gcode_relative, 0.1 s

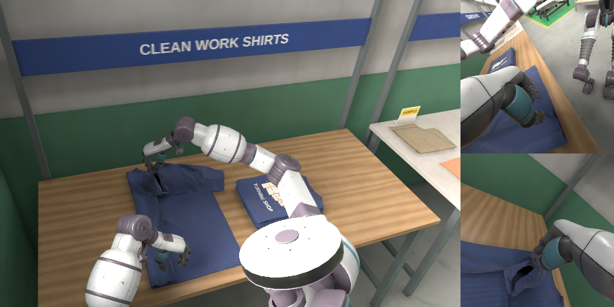R 880 -362 154, 7 4 -100, 90 43 8, 0, tips 21 54 153, 30 64 155, 5 60 154. L 554 -55 87, 0 0 -100, 62 78 0, 35, tips 22 -30 153, 30 -86 155, 6 -85 155. Base. Camera 49 607 1262, 34 -70 -62, -87 -49 8

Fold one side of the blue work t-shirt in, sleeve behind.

T1 G91 G1 X5.4 Y6.6 Z3.5 A0.0 B0.0 C0.0 S0.3
T2 G91 G1 X0.0 Y0.0 Z0.0 A0.0 B0.0 C0.0 S35.1
